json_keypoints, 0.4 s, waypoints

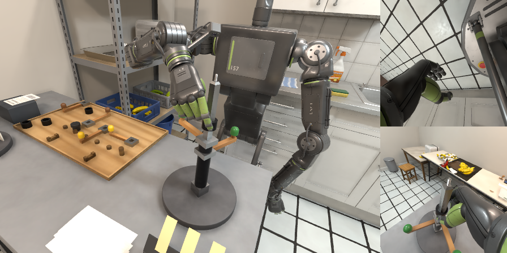R 532 24 1110, -17 44 -88, 90 44 4, 17, tips 15 25 124, 15 69 125, 7 45 62, -10 43 56, -22 42 51. L 43 283 462, -87 5 -49, -47 -40 79, 50, tips 15 -14 125, 21 -79 126, 4 -80 125, -12 -80 122, -28 -82 109. Base. Camera 909 158 1327, -78 -37 -51, -47 88 7
{"right": {"points": [552.5, -28.7, 1215.3, 515.2, 16.1, 1108.9, 548.0, 32.2, 1110.4], "thumb": [14.7, 25.1, 124.3], "index": [14.6, 68.7, 125.3], "middle": [6.7, 44.8, 62.4], "ring": [-10.2, 43.3, 55.7], "little": [-22.1, 41.9, 51.1]}, "left": {"points": [147.6, 277.5, 521.0, 27.0, 269.2, 489.2, 59.9, 296.8, 434.1], "thumb": [15.0, -14.5, 124.6], "index": [21.0, -79.2, 125.6], "middle": [4.0, -79.6, 125.3], "ring": [-12.4, -79.6, 121.7], "little": [-27.6, -82.1, 109.5]}, "base": [0.0, 0.0, 0.000]}

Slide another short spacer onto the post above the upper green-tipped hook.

{"right": {"points": [552.2, -29.4, 1185.7, 521.7, 18.7, 1079.5, 541.0, 28.1, 1080.4], "thumb": [14.7, 31.7, 122.8], "index": [16.1, 61.2, 123.8], "middle": [6.7, 44.8, 62.3], "ring": [-10.5, 42.8, 55.9], "little": [-21.3, 41.0, 51.0]}, "left": {"points": [147.3, 277.3, 520.9, 26.8, 269.0, 488.9, 59.7, 296.5, 434.0], "thumb": [15.5, -13.9, 124.2], "index": [21.0, -79.3, 125.6], "middle": [4.1, -78.9, 125.4], "ring": [-12.4, -79.5, 121.7], "little": [-27.5, -82.0, 109.5]}}
